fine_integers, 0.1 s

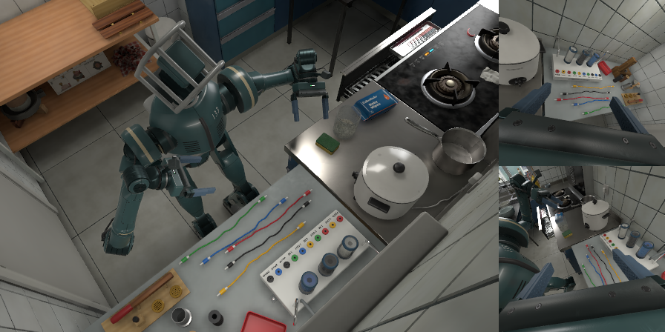R 324 -123 466, 22 81 -54, 97 -25 3, 110. L 339 323 385, 69 -46 -56, -35 -89 30, 110. Base. Camera 839 -303 1424, -41 28 -87, 63 78 -5
32412,-12288,46624,-18390,-14545,-10378,11000,33854,32326,38512,24289,-2615,11563,11000,0,0,0

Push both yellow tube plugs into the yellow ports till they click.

32423,-12301,46607,-18389,-14541,-10379,11000,35001,30980,37748,24260,-3274,11139,11000,-10,-4,0
